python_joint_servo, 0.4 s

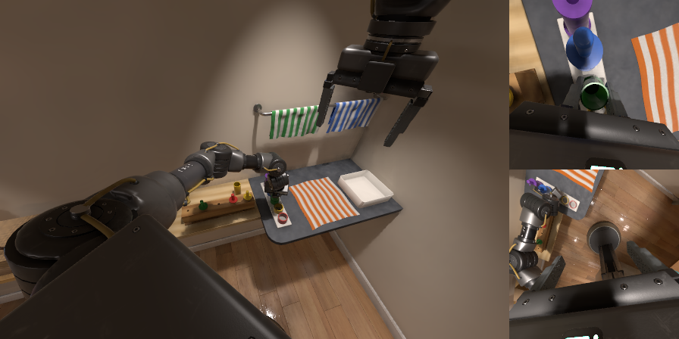R joints 144 -14 -110 66 -85 61 164, 454 56 618, 0 0 -100, 0 -100 0, 110. L joints 66 26 -91 67 -59 -35 149, 640 273 70, 34 16 -93, 41 -91 0, 37. Torso joints 880. Base. Head 35 44. Camera 118 47 780, 60 41 -69, 57 -82 0
right.servo_j([2.508, -0.251, -1.921, 1.159, -1.476, 1.059, 2.860])
right.gripper.move(0.110)
left.servo_j([1.152, 0.448, -1.592, 1.174, -1.028, -0.605, 2.593])
left.gripper.move(0.037)
torso.move(0.880)
base.move(0.000, 0.000, 0.000)
head.move(0.603, 0.761)

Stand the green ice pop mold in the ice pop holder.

right.servo_j([2.508, -0.253, -1.925, 1.156, -1.475, 1.062, 2.856])
left.servo_j([1.148, 0.446, -1.591, 1.163, -1.021, -0.601, 2.584])
left.gripper.move(0.033)
